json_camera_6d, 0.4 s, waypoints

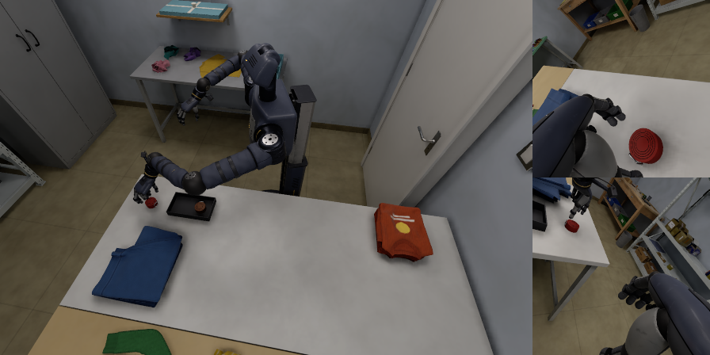R -446 -329 1433, -15 71 69, -75 38 -55, 71, tips 15 4 124, 21 89 125, 4 90 125, -13 90 121, -26 88 109. L -594 90 1235, -1 63 78, 71 -54 45, 72, tips 15 -4 124, 24 -90 126, 6 -90 125, -10 -40 66, -22 -39 60. Base. Camera 1908, 2 -63 -78
{"right": {"position": [-0.446, -0.329, 1.433], "rotation": [0.647, 0.599, -0.471, -0.748, 0.378, -0.546], "gripper": 0.071, "thumb": [0.015, 0.004, 0.124], "index": [0.021, 0.089, 0.125], "middle": [0.004, 0.090, 0.125], "ring": [-0.013, 0.090, 0.121], "little": [-0.026, 0.088, 0.109]}, "left": {"position": [-0.594, 0.090, 1.235], "rotation": [-0.700, -0.562, 0.442, 0.714, -0.539, 0.446], "gripper": 0.072, "thumb": [0.015, -0.004, 0.124], "index": [0.024, -0.090, 0.126], "middle": [0.006, -0.090, 0.125], "ring": [-0.010, -0.040, 0.066], "little": [-0.022, -0.039, 0.060]}, "base": [0.000, 0.000, 0.000]}

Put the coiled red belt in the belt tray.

{"right": {"position": [-0.446, -0.329, 1.433], "rotation": [0.647, 0.599, -0.471, -0.748, 0.378, -0.546], "gripper": 0.071, "thumb": [0.015, 0.004, 0.124], "index": [0.021, 0.089, 0.125], "middle": [0.004, 0.090, 0.125], "ring": [-0.013, 0.090, 0.121], "little": [-0.027, 0.092, 0.108]}, "left": {"position": [-0.596, 0.092, 1.239], "rotation": [-0.698, -0.564, 0.440, 0.716, -0.535, 0.449], "gripper": 0.072, "thumb": [0.014, -0.003, 0.124], "index": [0.024, -0.090, 0.126], "middle": [0.006, -0.090, 0.125], "ring": [-0.010, -0.040, 0.065], "little": [-0.021, -0.039, 0.060]}, "base": [0.000, 0.000, 0.000]}
